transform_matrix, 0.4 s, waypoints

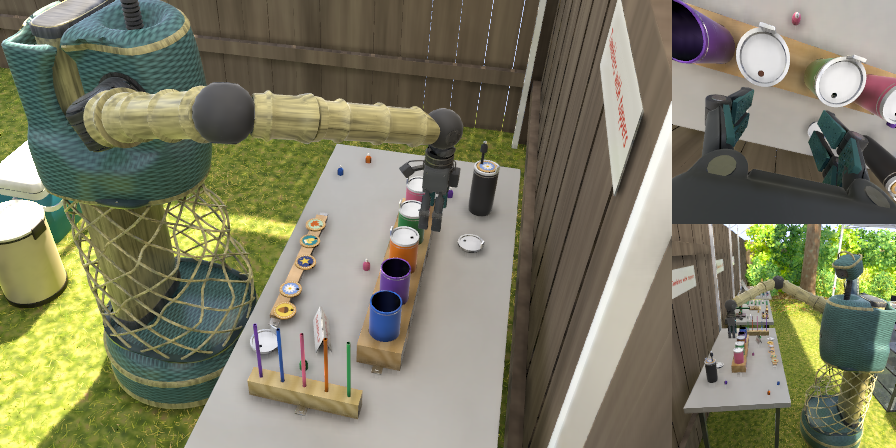R 867 -100 200, 0 0 -100, -7 100 0, 83. Base. Camera 1065 -1313 1147, -27 73 -63, 94 34 -1
matrix: -0.998 -0.069 0.000 0.867 -0.069 0.998 0.000 -0.100 0.000 0.000 -1.000 0.200; gripper: 0.083
base: 0.000 0.000 0.000

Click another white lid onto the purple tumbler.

matrix: -0.992 0.125 0.002 0.934 0.125 0.992 -0.002 -0.001 -0.002 -0.002 -1.000 0.122
